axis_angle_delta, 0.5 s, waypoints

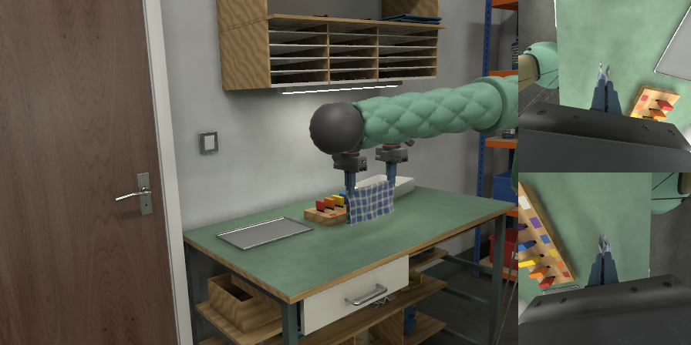R 557 173 988, 0 0 -100, -100 -1 0, 2. L 558 387 988, 0 0 -100, 100 1 0, 2. Base. Camera -427 1423 1346, 81 -55 -19, -57 -82 -6

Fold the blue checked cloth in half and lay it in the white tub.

right position: 0.4 -5.3 1.1; rotation: -0.93 0.37 0.02 0.2; gripper: 0.0
left position: 0.4 -5.2 1.2; rotation: -0.42 0.91 0.02 0.1; gripper: 0.0
base: 0.0 0.0 0.0
